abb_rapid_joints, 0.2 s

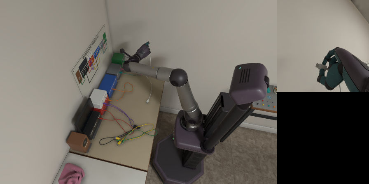R joints 4 27 -16 79 -88 95 139, 472 -356 484, -2 -91 -41, -63 -31 71, 5, tips 18 32 106, 18 60 108, 6 45 63, -10 43 56, -22 42 50. Torso joints 660. Base. Camera 281 649 1220, 15 -61 -78, -97 -23 0
MoveAbsJ [4.4,26.6,-15.6,78.9,-87.7,94.6,139.4], vmax, fine, tool0;
g_MoveTo 5.0;
Set_thumb [17.7,32.3,106.5];
Set_index [18.5,59.8,108.3];
Set_middle [6.3,44.6,62.9];
Set_ring [-10.5,43.0,55.9];
Set_little [-22.0,42.1,50.4];
Set_torso [660.3];
Set_base [0.0,0.0,0.0];

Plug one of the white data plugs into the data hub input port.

MoveAbsJ [7.9,31.6,-15.0,77.3,-83.9,90.0,142.1], vmax, fine, tool0;
g_MoveTo 0.0;
Set_thumb [18.5,39.4,103.5];
Set_index [19.7,51.0,103.6];
Set_middle [6.3,44.7,62.8];
Set_ring [-10.7,43.3,55.8];
Set_little [-21.5,41.7,51.2];
Set_base [0.0,0.1,0.0];
